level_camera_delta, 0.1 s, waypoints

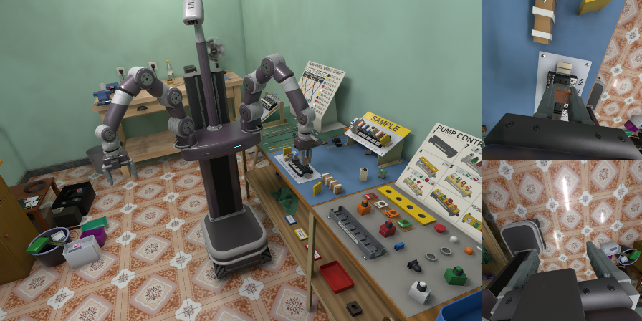R -590 636 1011, 0 100 0, -95 0 -32, 94. L 239 694 1128, 0 100 0, -95 0 -31, 27. Base. Camera 776, -5 51 86, 99 10 0

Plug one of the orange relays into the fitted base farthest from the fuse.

R500500500500500500500 L499505500500500500473 B499500500
